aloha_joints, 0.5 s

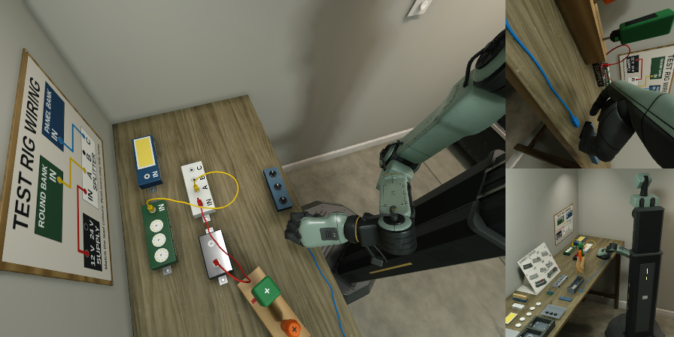R joints -96 -16 135 -52 -99 7, 230 271 43, 54 -35 -77, 54 84 0, 12, tips 22 35 128, 23 78 130, 8 52 89, -13 48 79. Torso joints 672. Base. Camera 236 548 738, 27 -41 -87, -79 -62 5
[-1.680, -0.286, 2.349, -0.900, -1.732, 0.124, 0.10, 0.022, 0.035, 0.128, 0.023, 0.078, 0.130, 0.008, 0.052, 0.089, -0.013, 0.048, 0.079, 0.672, 0.000, 0.000, 0.000]

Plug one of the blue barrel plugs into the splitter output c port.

[-1.775, -0.282, 2.150, -1.073, -1.722, 0.190, 0.11, 0.022, 0.034, 0.129, 0.023, 0.078, 0.130, 0.008, 0.052, 0.090, -0.013, 0.048, 0.079, 0.672, 0.000, 0.000, 0.000]
